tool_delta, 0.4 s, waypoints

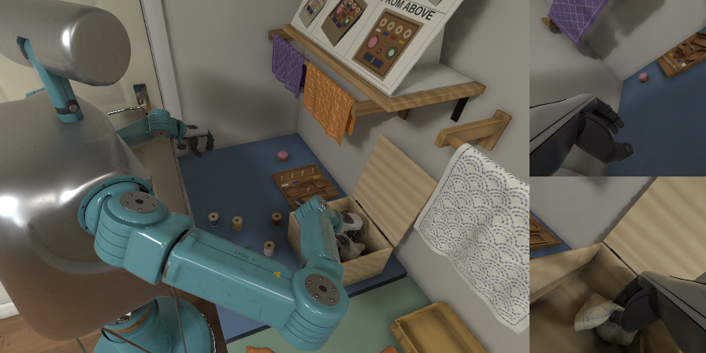R 242 730 551, 14 99 5, 93 -15 35, 0, tips 12 41 123, 20 54 124, 4 58 126. L -210 699 920, 12 98 13, -65 18 -74, 29, tips 15 -25 125, 21 -70 125, 4 -69 125. Base. Camera 807, 1 67 75, 100 -2 0

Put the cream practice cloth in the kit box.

R500475518510500500500t508533483i500477488m501487493 L500500500500500500499t499499500i500500500m500500500 B500500500
